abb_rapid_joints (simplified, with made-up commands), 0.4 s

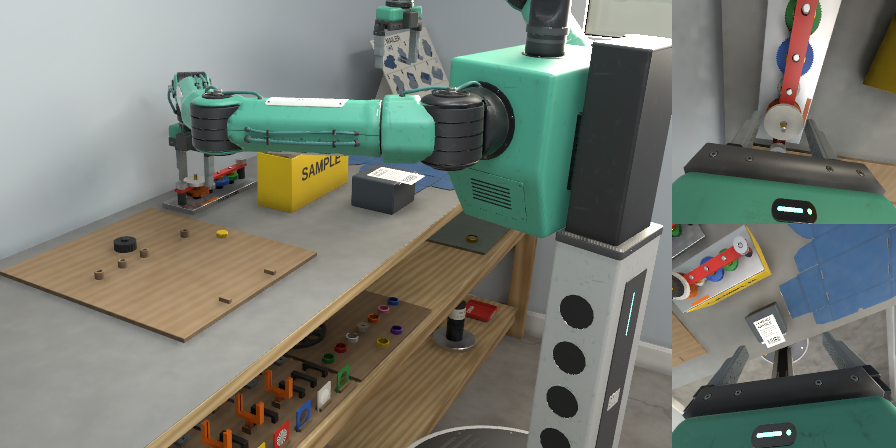R joints 121 34 -93 107 -61 97 -106, 489 -112 1184, 0 0 -100, 0 -100 0, 110. L joints 87 35 -89 67 88 -87 -44, 739 285 923, 0 -1 -100, -97 -24 0, 65. Torso joints 608. Base. Camera -630 1278 1496, 63 -68 -38, -72 -69 3
T_ROB_R: MoveAbsJ [120.8,34.3,-92.6,107.0,-61.4,96.6,-106.2], v10, fine, tool0;
T_ROB_R: g_MoveTo 110.0;
T_ROB_L: MoveAbsJ [86.7,35.1,-89.4,66.8,88.2,-87.2,-44.3], v10, fine, tool0;
T_ROB_L: g_MoveTo 64.6;
Set_torso [608.4];
Set_base [0.0,0.0,0.0];

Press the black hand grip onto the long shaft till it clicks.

T_ROB_R: MoveAbsJ [120.8,34.2,-92.4,107.0,-61.3,96.7,-106.0], v10, fine, tool0;
T_ROB_L: MoveAbsJ [89.3,38.1,-89.8,69.4,89.8,-89.0,-43.3], v100, fine, tool0;
Set_base [0.0,0.1,0.0];
